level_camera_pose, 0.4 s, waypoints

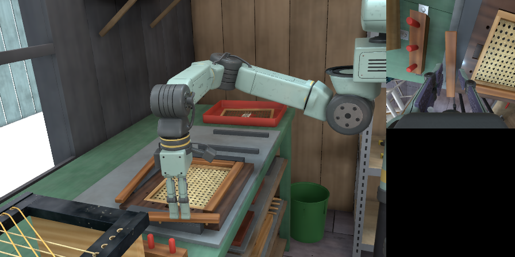R -58 427 714, 0 100 0, 17 0 99, 34. Base. Camera 505, -2 32 95, 100 8 0
R485607428500600500517500599034 B500500500

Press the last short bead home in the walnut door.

R485611429500600500517500599034
